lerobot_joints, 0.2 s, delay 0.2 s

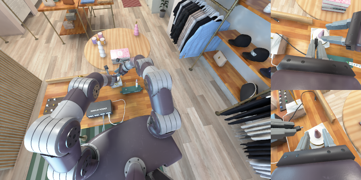R joints 7 54 48 33 66 51 61, 623 -103 944, 32 67 -67, 91 -42 0, 45. L joints -32 28 62 53 -98 16 -68, 569 -52 971, 66 -8 -75, -20 -98 -6, 12. Torso joints 800. Base. Camera 5 -28 1666, 47 -20 -86, -40 -92 0
{"right_j1.pos": 7.4, "right_j2.pos": 53.5, "right_j3.pos": 47.8, "right_j4.pos": 33.0, "right_j5.pos": 65.9, "right_j6.pos": 51.0, "right_j7.pos": 61.0, "right_grip.pos": 48, "left_j1.pos": -31.6, "left_j2.pos": 27.9, "left_j3.pos": 62.0, "left_j4.pos": 53.4, "left_j5.pos": -98.4, "left_j6.pos": 16.1, "left_j7.pos": -68.1, "left_grip.pos": 13, "t1.pos": 800.2, "forward.pos": 0.0, "left.pos": 0.0, "turn_left.pos": 0.0}

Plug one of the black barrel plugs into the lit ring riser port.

{"right_j1.pos": 7.4, "right_j2.pos": 53.6, "right_j3.pos": 47.7, "right_j4.pos": 33.0, "right_j5.pos": 65.8, "right_j6.pos": 50.9, "right_j7.pos": 61.1, "right_grip.pos": 48, "left_j1.pos": -36.3, "left_j2.pos": 28.0, "left_j3.pos": 88.4, "left_j4.pos": 29.7, "left_j5.pos": -125.2, "left_j6.pos": 22.2, "left_j7.pos": -26.3, "left_grip.pos": 0, "t1.pos": 800.3, "forward.pos": 0.0, "left.pos": 0.0, "turn_left.pos": 0.0}
